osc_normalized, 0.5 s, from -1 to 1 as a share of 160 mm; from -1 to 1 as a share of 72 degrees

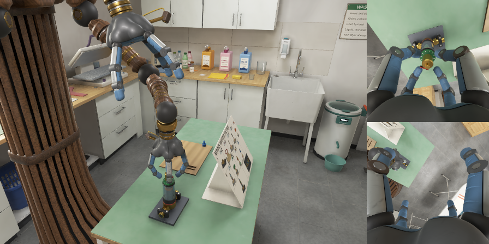R 713 -292 647, 34 -3 -94, -16 -99 -3, 195, tips 0 -110 179, 109 0 179, 0 109 179, -109 0 179. L 684 -109 194, 0 0 -100, -46 89 0, 55, tips 0 37 179, 37 0 179, 0 -37 179, -37 0 179. Base. Camera 1048 -891 847, -32 84 -43, 94 35 0

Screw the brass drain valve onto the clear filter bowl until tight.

[0.000, 0.000, 0.000, 0.000, 0.000, 0.000, -1.00, 0.000, 0.000, 0.000, 0.000, 0.000, 0.000, 0.000, 0.000, 0.000, 0.000, 0.000, 0.000, -0.003, -0.004, 0.002, 0.001, -0.001, 0.771, 0.44, 0.000, 0.000, 0.000, 0.000, 0.000, 0.000, 0.000, 0.000, 0.000, 0.000, 0.000, 0.000, 0.000, 0.000, 0.000]
